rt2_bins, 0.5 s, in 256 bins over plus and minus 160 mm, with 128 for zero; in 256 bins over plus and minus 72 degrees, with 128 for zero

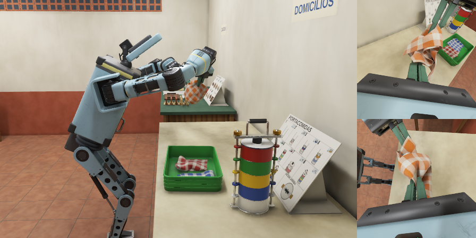R 545 -58 354, -15 49 -86, 95 30 1, 4. L 514 37 324, 52 -65 -55, -79 -61 -3, 2. Base. Camera 264 -1730 580, 9 96 -25, 100 -9 0

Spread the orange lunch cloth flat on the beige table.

0 123 130 132 139 131 112 240 133 138 165 150 144 121 255 128 128 128
